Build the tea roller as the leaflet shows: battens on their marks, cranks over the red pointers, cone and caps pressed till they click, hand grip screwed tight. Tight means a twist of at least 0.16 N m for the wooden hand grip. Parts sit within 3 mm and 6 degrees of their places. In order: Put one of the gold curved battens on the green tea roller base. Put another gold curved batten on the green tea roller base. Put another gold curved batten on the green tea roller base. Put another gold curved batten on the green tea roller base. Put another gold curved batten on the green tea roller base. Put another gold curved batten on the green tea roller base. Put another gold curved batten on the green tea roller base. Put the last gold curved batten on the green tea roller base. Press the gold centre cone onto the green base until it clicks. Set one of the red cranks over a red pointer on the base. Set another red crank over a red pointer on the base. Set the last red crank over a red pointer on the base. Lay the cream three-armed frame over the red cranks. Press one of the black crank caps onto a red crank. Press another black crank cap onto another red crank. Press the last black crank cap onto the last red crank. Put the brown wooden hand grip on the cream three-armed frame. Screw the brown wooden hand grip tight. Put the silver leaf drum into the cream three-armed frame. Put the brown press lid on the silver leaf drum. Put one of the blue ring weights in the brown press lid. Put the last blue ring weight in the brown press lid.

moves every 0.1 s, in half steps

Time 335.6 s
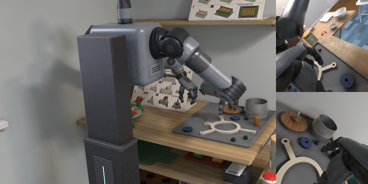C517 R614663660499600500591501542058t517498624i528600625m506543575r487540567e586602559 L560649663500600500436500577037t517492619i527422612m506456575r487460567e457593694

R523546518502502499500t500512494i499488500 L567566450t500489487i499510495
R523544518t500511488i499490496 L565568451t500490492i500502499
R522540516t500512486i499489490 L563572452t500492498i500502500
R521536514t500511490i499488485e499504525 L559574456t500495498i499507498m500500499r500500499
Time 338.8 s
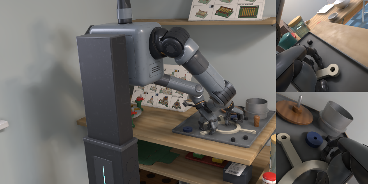C517 R622686668497600508592500539015t517524607i526568609m506544575r487540567e580608571 L580686646494600495436500576016t517476608i526431609m506456575r487460567e491598666

Le502496504
Ri500495500 L500504500i499506500
Ri500495500 Li499505500e505494504
Rt500502500i500495500 Li499505500
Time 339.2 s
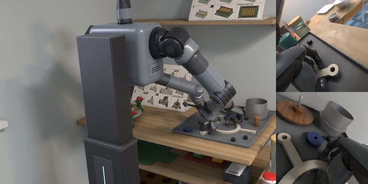C517 R621686669497600508592500540009t517528607i525562609m506544575r487540567e580608571 L580686646494600495436500576009t517473607i525438609m506456575r487460567e492597667

Rt500502500i500495500 Lt500497500i499505500e503492505
Rt500503500i500501500 Lt500497500i500500499
Rt500503500 Lt500496500i500499500
Rt500503500i500502500 Lt500496500e502494504
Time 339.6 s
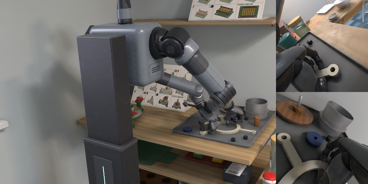C517 R622686669497600508592500539006t517531607i525562609m506544575r487540567e580608571 L580687646494600495435500576006t517470607i525438609m506456575r487460567e493596668

Rt500503500
Rt500504500 Lt500496500
Lt501499499i500503498
Rt500501499i500497499 L500502500t501494497i499507496m500500497r500500497
R503492501t501505497i499492496m500500497r500500497 L500494500t501490495i499511494
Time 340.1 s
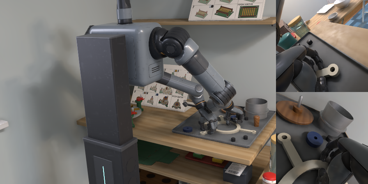C517 R621686668497600508592500539004t517533607i525562609m506544575r487540567e580608571 L580687646494600495435500576004t517468607i525439608m506456573r487460565e493596668

R501482502t501510495i499489494 L499482503t501490496i499511495m500500497r500500497
R498468505t502511495i499490494m500500497r500500497e512488494 L496468506t502489496i499511495m500500497r500500497
R492460511t502511495i499489494m500500497r500500497 L493460508m500500497r500500497
R484454522500498500500m500500497r500500497 L489456517500498500500i499512493m500500497r500500497
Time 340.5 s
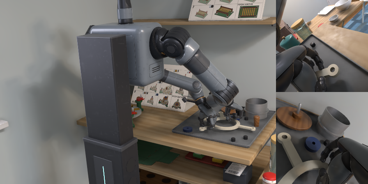C517 R621680670497600508592500540003t517533607i525561609m506544571r487540563e582606570 L579680648493600495435499576004t517468607i525439609m506456570r487460562e490594674

R481456528500496500500t502511495m500500497r500500497 L485458523500496500500t502488495m500500497r500500497
R488470520m500500497r500500497 L489472519
R495488507m500500497 L496490506m500500497r500499497
Rm500500497r500501497
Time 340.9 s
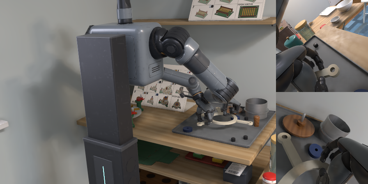C517 R619675674497600508591500541003t517533607i525561609m506544567r487540559e583606572 L577675651494600495434499575004t517468607i525439609m506456566r487459558e486592680

Lm500500497
Rt503511495i499488494m500500497 Lm500499498r500499499
Rm500501498r500501499
hold
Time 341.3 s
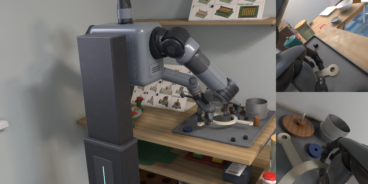C517 R619675674497600508591500541003t517533607i525561609m506544564r487542557e583606572 L577675651493600495434499575004t517468607i525439609m506455564r487458557e486592680

R498498501
hold
R497498499
hold
hold
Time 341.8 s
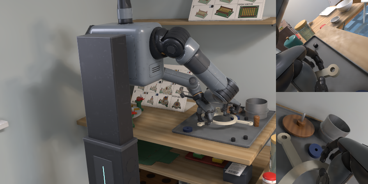C517 R619675674497600508591500541003t517533607i525561609m506545564r487542557e583606572 L577675650493600495434499575004t517468607i525439609m506455564r487458557e486592680

R482480523500494500500 L489480514500494500500
R467462546500486500500 L482462530500486500500
R459454559500482500500 L478456536500482500500
R458458562500480500500e508488537 L478458536499480498500e459476543
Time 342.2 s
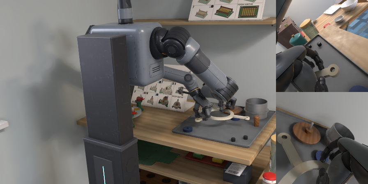C517 R613669682496600508587500549003t517534607i525561609m506545564r487542557e583605576 L574669655494600495428499569004t517468607i525439609m506455564r487458557e479590687

R457462560500478500500e507486539 L480462535499478498500
R458466558500478500500e503488541 L482466531500478500500
R461472551500480500500e501490538 L485472528500480500500
R466476544500482500500e501488533 L489476526500482500500
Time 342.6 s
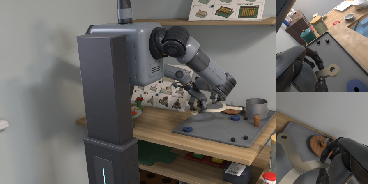C517 R604662695495600507578500562003t516534607i525561609m506545564r487542557e584602585 L570662662496600494418500557004t517468607i525439609m506455564r487458557e471586695

R472480537500484500500e506484529 L489480522500484500500
R476484528500488500500e505486522 L491484518500488500500
R488490515e502492513
R496496505501498502500 L501496502500498500500
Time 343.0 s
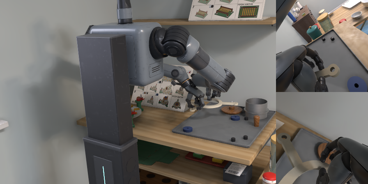C517 R599659701495600506573500569003t516534607i525561609m506545564r487542557e584599590 L568659666496600493413500550004t517468607i525439609m506455564r487458557e467584697

hold
hold
hold
Re512486501
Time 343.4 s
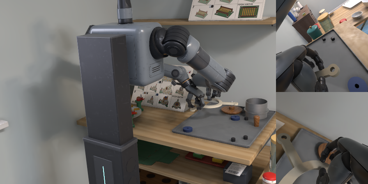C517 R600659701494600506572500569003t516534607i525561609m506545564r487542557e584599590 L569659666496600493413500549004t517468607i525439609m506455564r487458557e467584697

Re524472503
R499498498e528464506
R498500496e522470504
Re513484503
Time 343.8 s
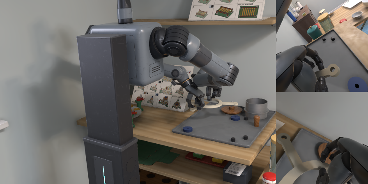C517 R600659701495600507572499569003t516534607i525561609m506545564r487542557e589593591 L569659666496600493413500549004t517468607i525439609m506455564r487458557e467584697

hold
hold
R499498498
B499500504
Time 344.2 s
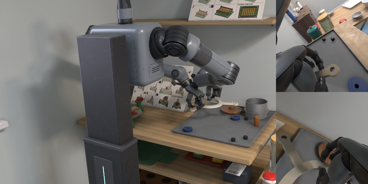C517 R600659701495600507572499569003t516534607i525561609m506545564r487542557e590592591 L569659666496600493413500549004t517468607i525439609m506455564r487458557e467584697

R499498498 B497500514
L498498501 B494500529
R494496501 B491500543
B489499554
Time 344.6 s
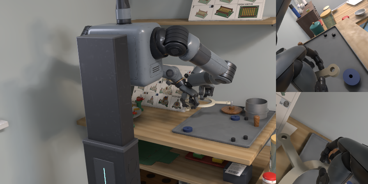C517 R587659710494600506566500576003t516534607i525561609m506545564r487542557e588592598 L559659671496600493409500541004t517468607i525439609m506455564r487458557e457584694

R491496500 L495498503 B487499562
L496498502 B485499568
L498498501500498500500 B484499572
B484499575
